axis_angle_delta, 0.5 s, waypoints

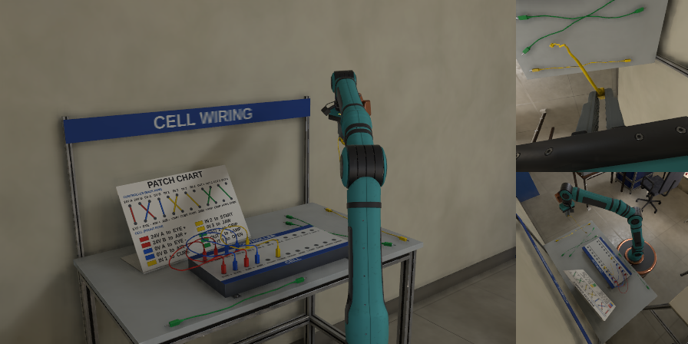R 635 -485 365, 14 -18 -97, 98 13 12, 11. Camera -681 878 694, 79 -57 -24, -59 -81 -2

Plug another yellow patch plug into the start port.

position: -7.7 4.1 7.5; rotation: 0.25 -0.15 -0.96 41.0; gripper: 0.0
